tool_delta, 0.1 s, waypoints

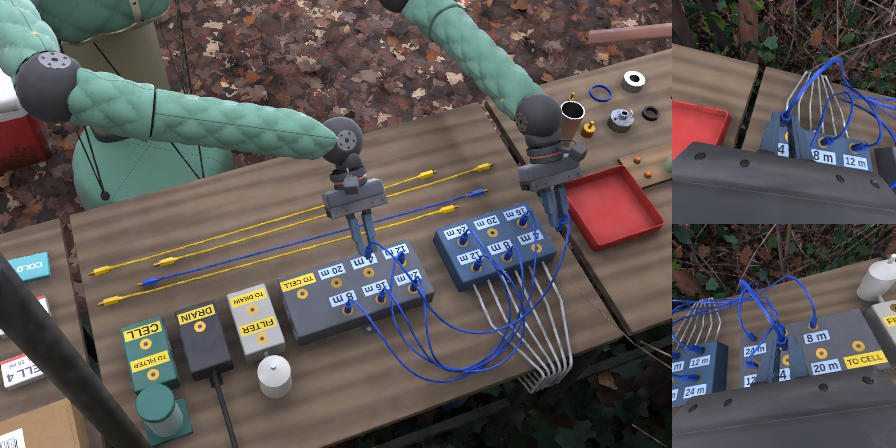R 84 1157 669, 26 65 -71, -94 0 -34, 13. L 468 1168 744, 26 64 -72, -94 0 -34, 13. Camera 1305, 2 85 53, 100 -2 0

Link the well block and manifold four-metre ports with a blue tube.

R478499517500500500487 L473499522499497504487
